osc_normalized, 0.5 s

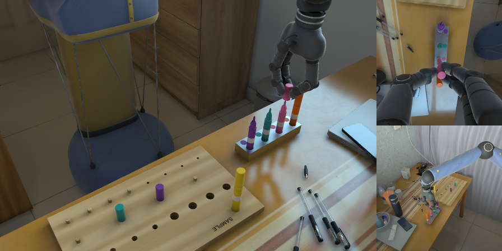R 866 167 177, -5 -1 -100, -100 -4 5, 5, tips 0 -15 176, 15 12 178, -15 13 178. Base. Camera 1369 -462 686, -65 42 -64, 54 84 0

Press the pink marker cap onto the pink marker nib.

[-0.003, -0.008, -0.031, 0.000, 0.000, 0.000, 1.00, 0.000, 0.000, 0.000, 0.000, 0.000, 0.000, 0.000, 0.000, 0.000, 0.000, 0.000, 0.000]
